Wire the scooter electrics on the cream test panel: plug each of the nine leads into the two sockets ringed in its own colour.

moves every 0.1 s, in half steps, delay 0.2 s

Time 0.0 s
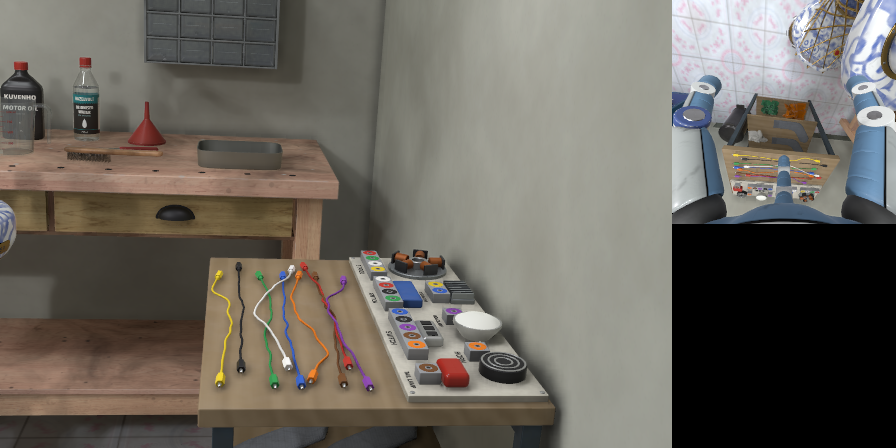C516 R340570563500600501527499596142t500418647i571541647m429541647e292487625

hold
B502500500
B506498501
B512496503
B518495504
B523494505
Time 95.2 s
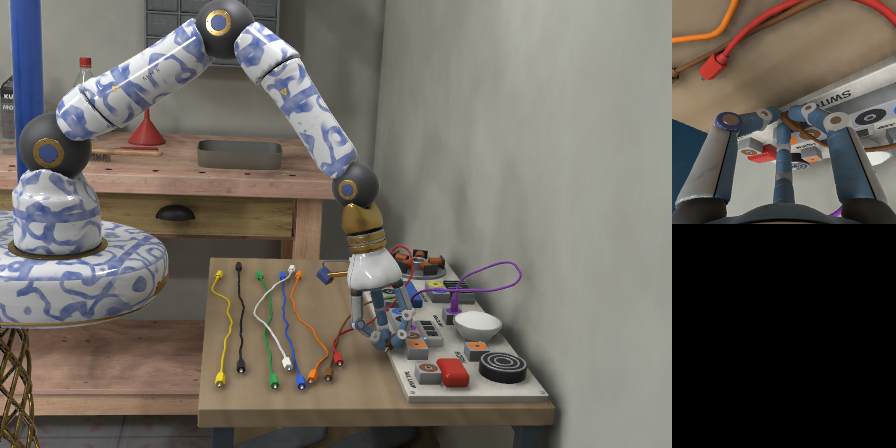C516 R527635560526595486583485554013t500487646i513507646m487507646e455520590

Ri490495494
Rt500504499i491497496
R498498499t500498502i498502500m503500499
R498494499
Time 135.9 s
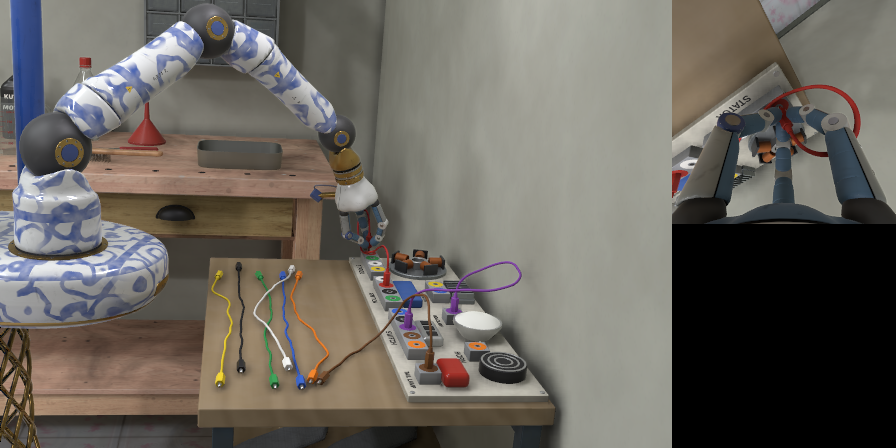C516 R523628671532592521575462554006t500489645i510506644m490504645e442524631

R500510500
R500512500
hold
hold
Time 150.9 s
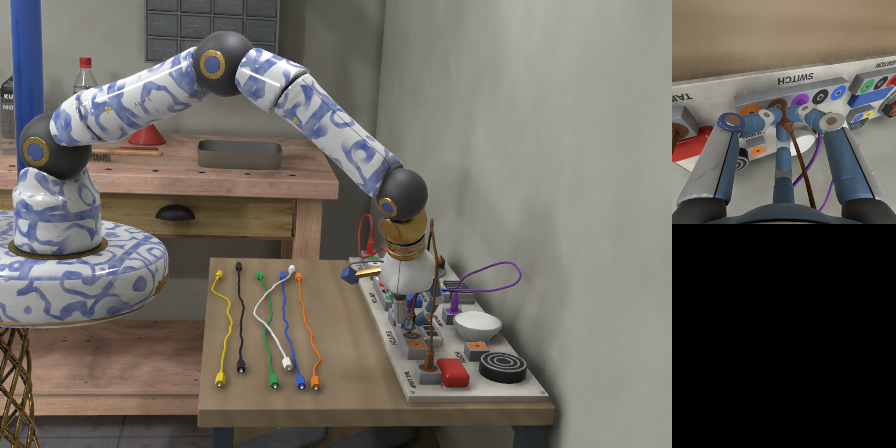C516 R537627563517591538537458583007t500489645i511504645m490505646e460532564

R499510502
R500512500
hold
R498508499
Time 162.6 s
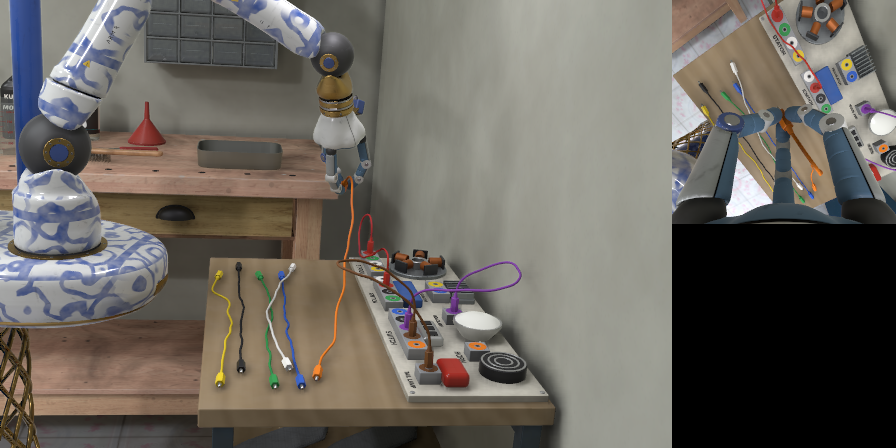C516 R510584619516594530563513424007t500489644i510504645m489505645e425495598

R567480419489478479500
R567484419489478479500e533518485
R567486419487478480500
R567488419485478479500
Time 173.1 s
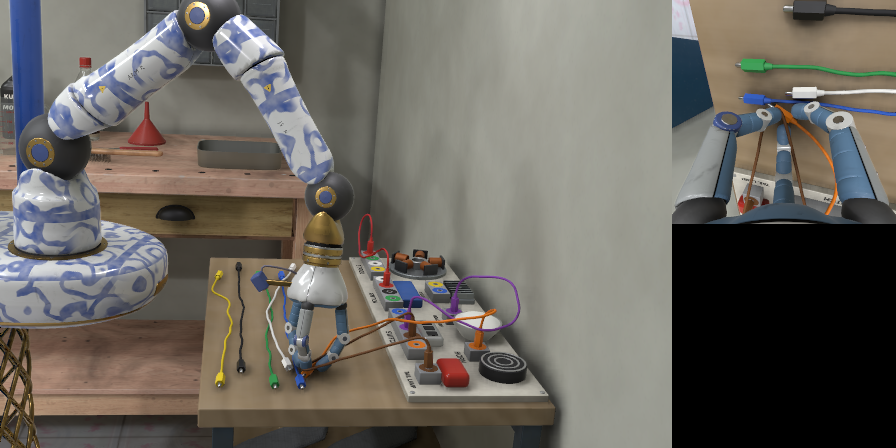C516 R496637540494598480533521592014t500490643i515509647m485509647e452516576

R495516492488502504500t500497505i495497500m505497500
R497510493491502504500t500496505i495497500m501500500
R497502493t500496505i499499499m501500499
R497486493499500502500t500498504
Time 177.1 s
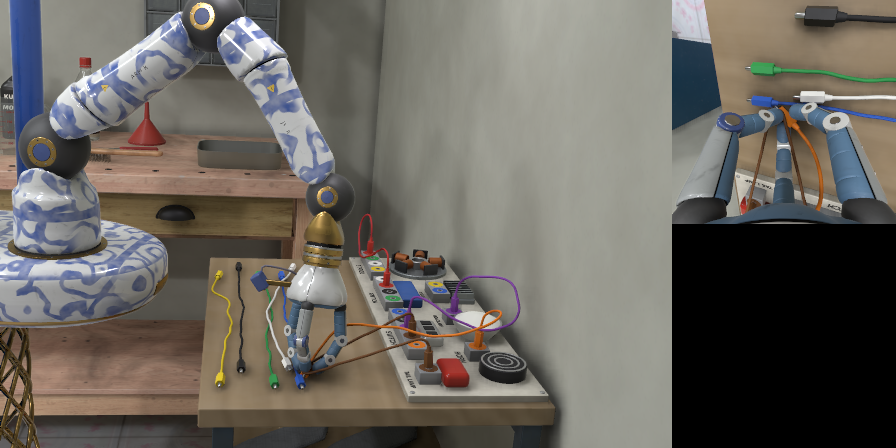C516 R495637538491596474532528591011t500490643i514507647m487507648e453517581

R496484495t500515492i473485479m528485478
R496470495t500511494i476487482m525487481
R497472498t500511494i475486482
hold
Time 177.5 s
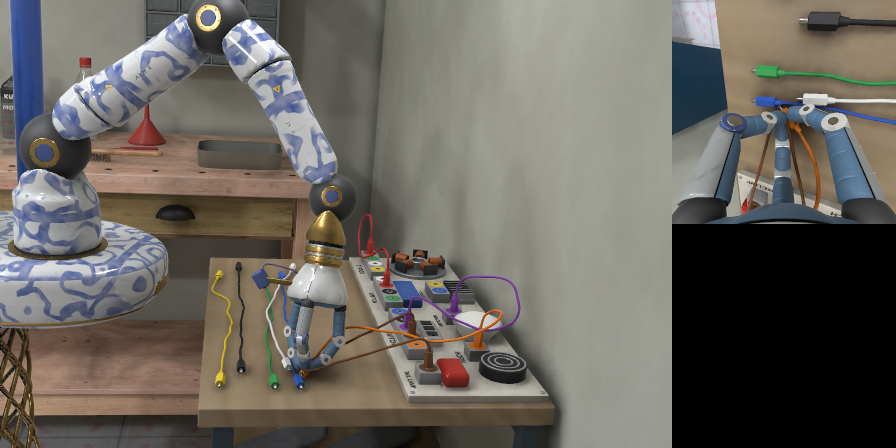C516 R495635538490595470532532589002t500495641i511506645m491502644e452516582

hold
hold
R502510501514500497500m524490482
R502520504523500493500i475485481
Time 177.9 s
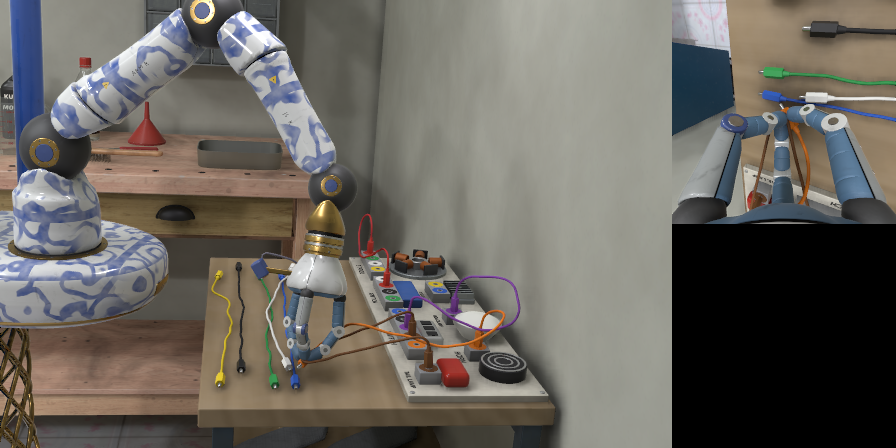C516 R495633537490595470532532589001t500495641i511506645m491502644e451515582

R502524504519498493500
R501524506i475485482m523490483
R501516506t500503497i483490488m516494489
R501510506t500490503i499499497m499504498
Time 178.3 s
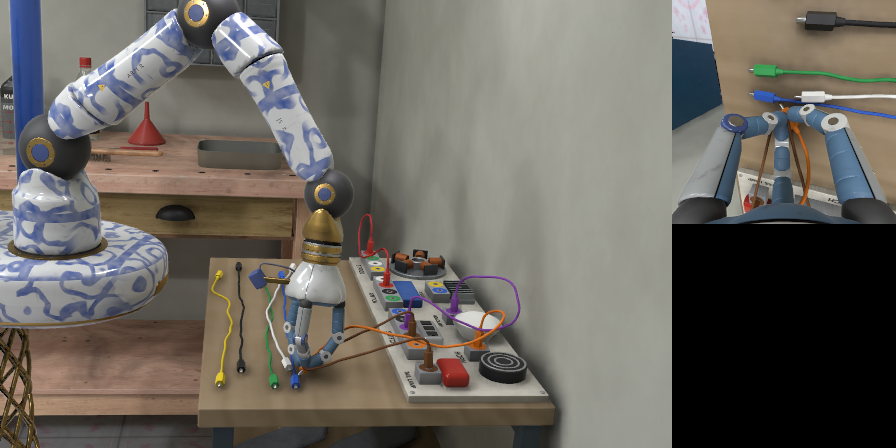C516 R495637539494598481532520593001t500495641i511506645m491502644e451516575

R500510507t500480505i510506501m488511502
R502510508t500479506i513508502m486512502
R502508508t500478507i513508503m488510503
R500506507t500483505i506504502m492507502
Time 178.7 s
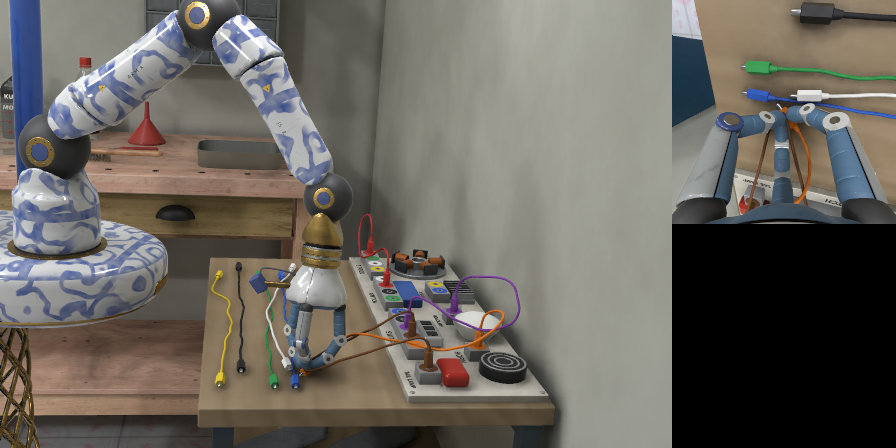C516 R496637540494598481532520593014t500486642i514508645m486506644e452516575

R499504506t500485505i502501501m495505502
R500504504t500486504m496504501
R499498502t500487504
R497492501i500501500m498504500
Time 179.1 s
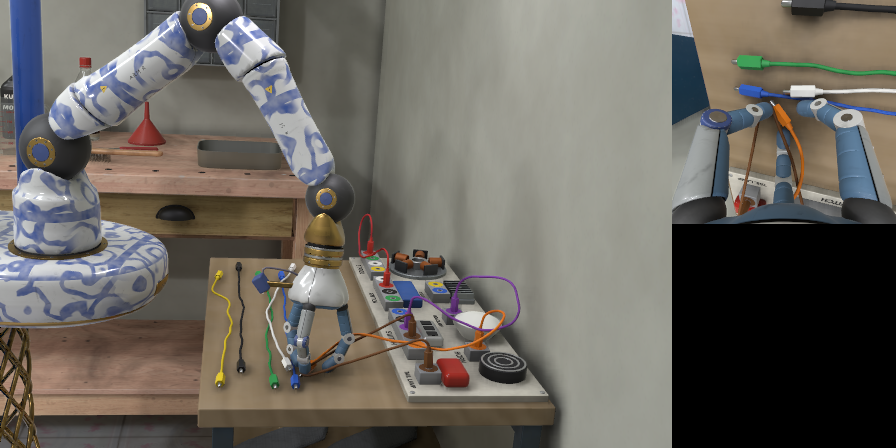C516 R497638542494598481532520593036t500475646i523512647m476513647e452516576

R496484500t500494502i498500500m501501500
R494480499t500504498i492496497m509496497
Rt500510497i488493495m514492495
R497496498t500512496i487492494m515491494
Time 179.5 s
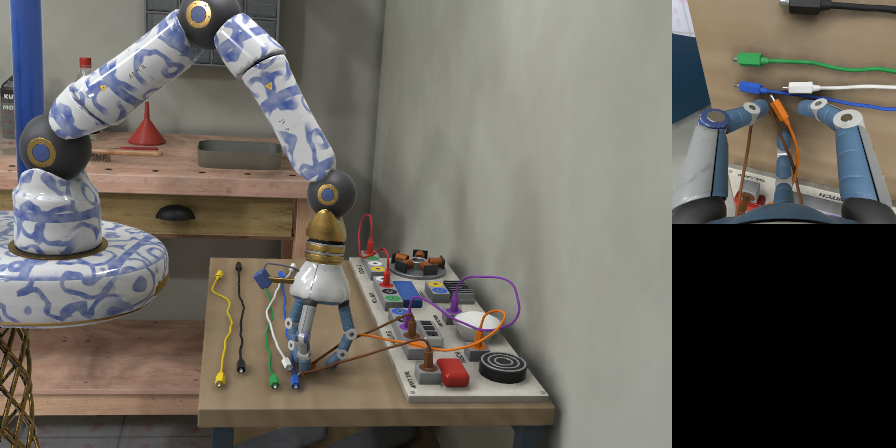C516 R497635542494598481532520593039t500472647i522513647m475514647e450514577

Rt500507498i492495497m509495497
Rt500502500i498499500m503499500
Rt500499501i502501502m498501502
Rt500498502i504502503m497502502
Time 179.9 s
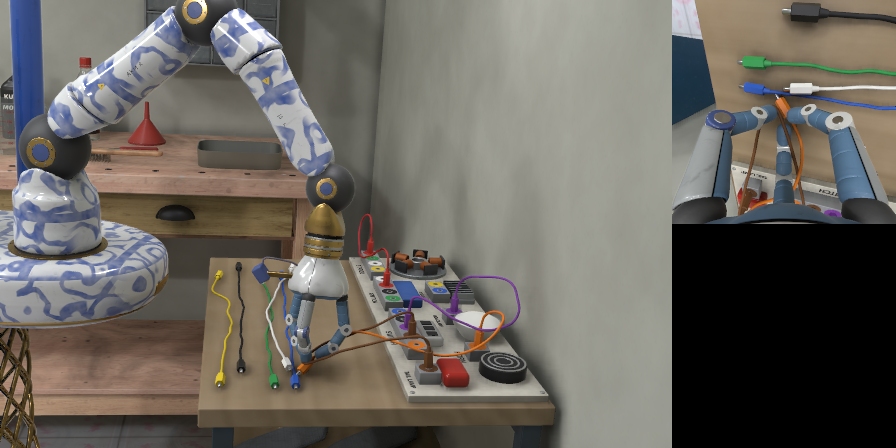C516 R496634542494598481532520593011t500483643i509505642m488507642e450514577

Rm497501502
Ri503502502m498501502
Rm498501501
Rt500499501m499501501
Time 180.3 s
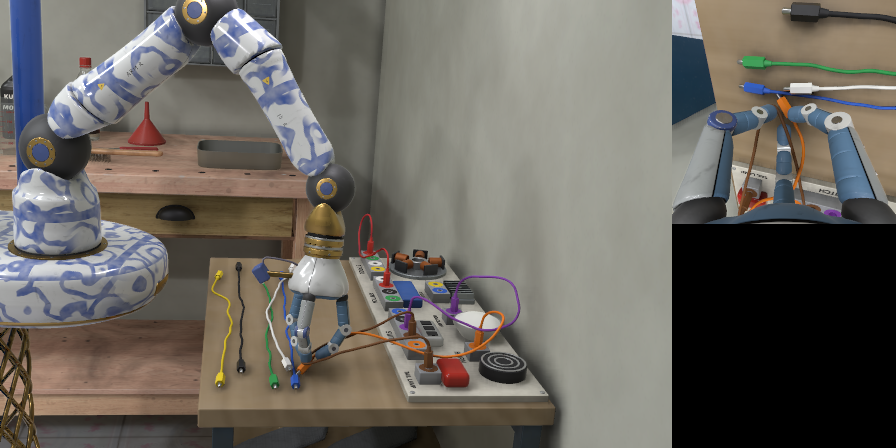C516 R496634542494598481532520593017t500482645i513507644m485508645e450514577

R500498500
R503490499t500498501i502501501m499501501
R503478499t500497501i504502501m497502501
R504462498t500496501i506503501m496502501
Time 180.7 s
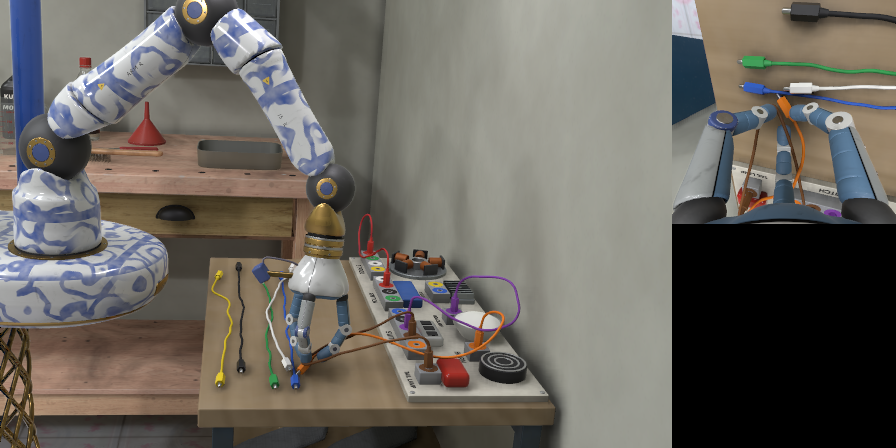C516 R496634542494598481532520593020t500481646i514508645m484509646e450514577

R507448497
R508438498m498501500
R510432499
R513426498
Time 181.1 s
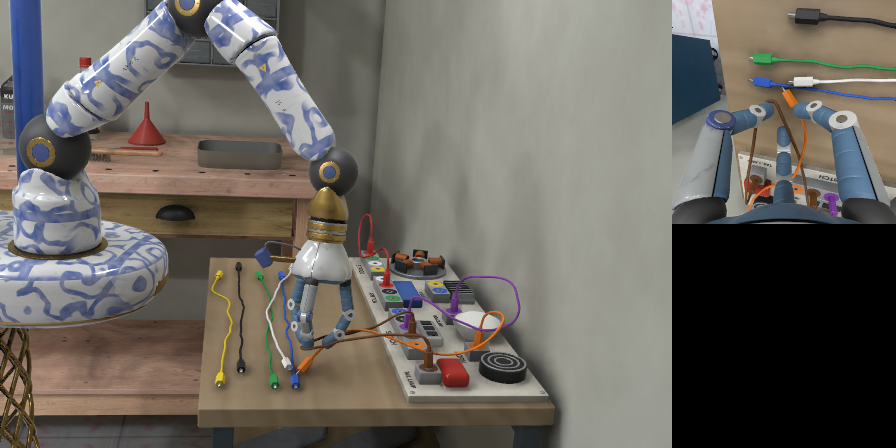C516 R498625542494598481532520593029t500478647i519511646m480511647e445509577

R514424497
R513426498
R511432497
R508448498
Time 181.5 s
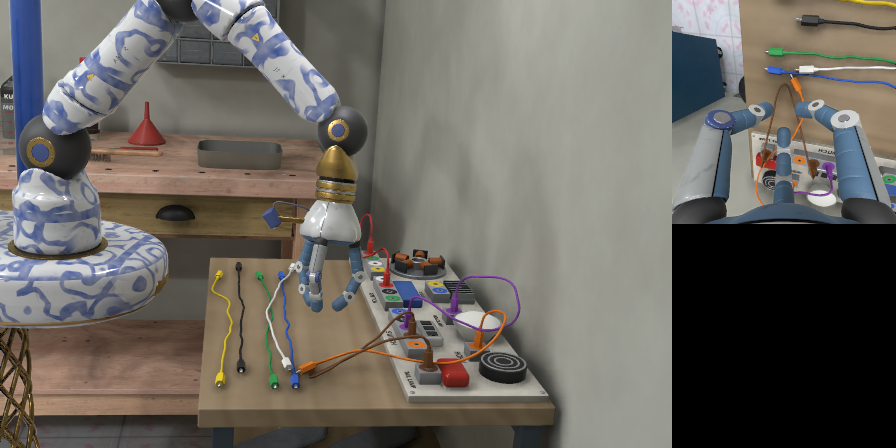C516 R500608541494598481532520593030t500477647i520511646m480511647e439504577

R506468499
R503486499
hold
R500500500
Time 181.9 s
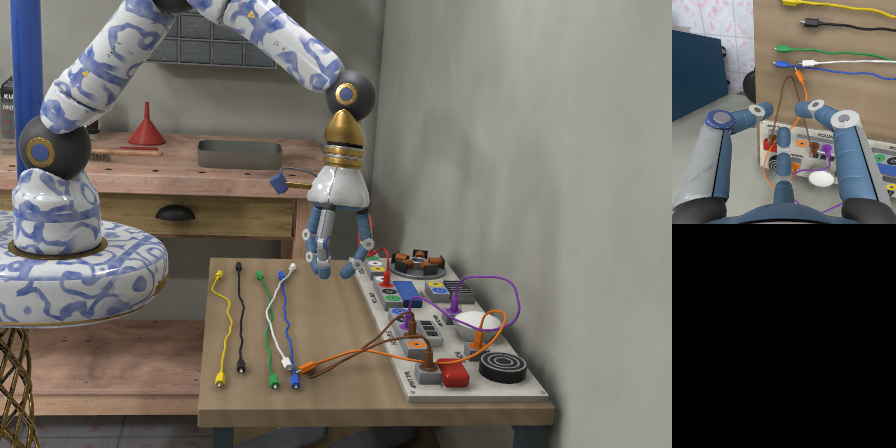C516 R502598541494598481532520593030t500477647i520511646m480511647e437502578

hold
hold
R499508502500506500500t500504500i497499500m503499500
R494516506500512500500t500503499i496498499m504498499
R489530510500518500500t500510496i488493494m513493494e512508515
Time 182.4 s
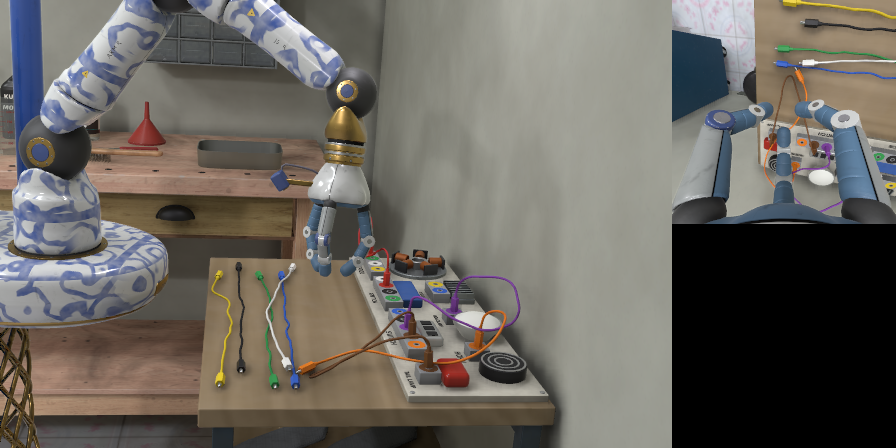C516 R502599541493598481533520592029t500478647i520511646m480511647e438503578

R485540512500524500500t500501500i499500500m501500500e517512515
R483548516499530502500t500507497i492496496m508495496e517514511
R482550514500532500500t500497502i504502503m495502503
R481552516500532500500t500503499i497498499m504497499
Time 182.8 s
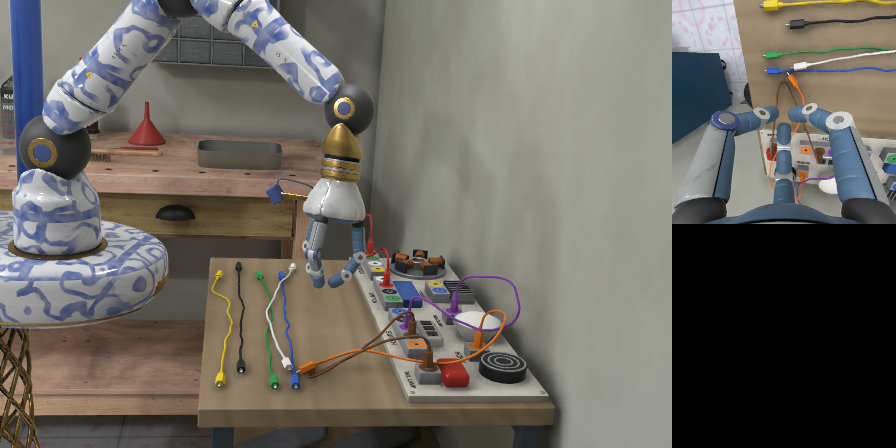C516 R499607544490598483549520585015t500484645i513508644m487508644e441505580

R483550516500530500500t500496502i505502503m495503503
R488550511500524500500
R494552506500518500500
R501550498500510500500t500498501
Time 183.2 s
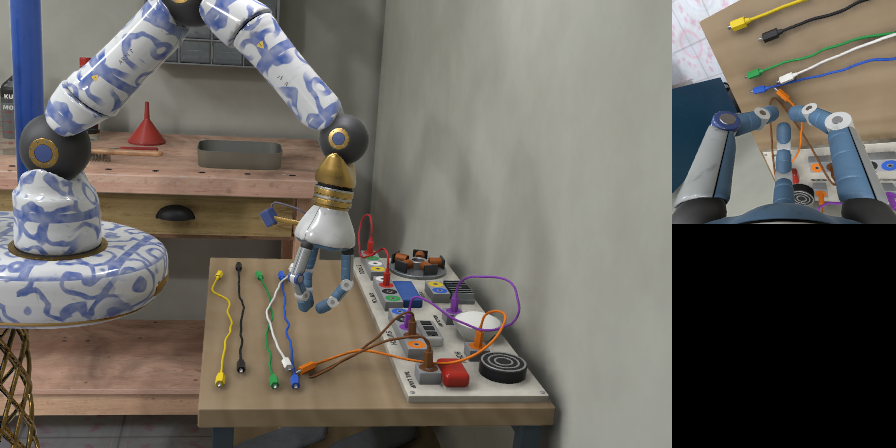C516 R495619547486598485566520572018t500483646i515508646m486508646e445508581

R507548493500504500500
R507536493
R503522495
R501510498
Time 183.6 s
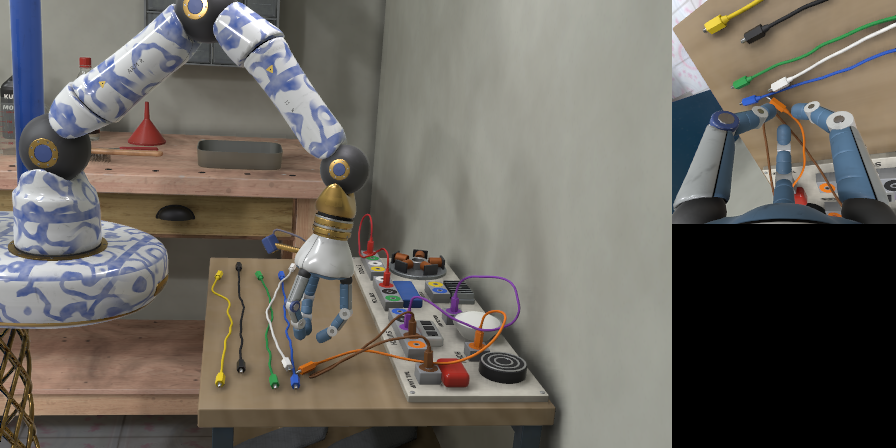C516 R496629546485598486570521569022t500481647i516509646m484509647e450514580

hold
hold
R500498500
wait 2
R509504494500502500500
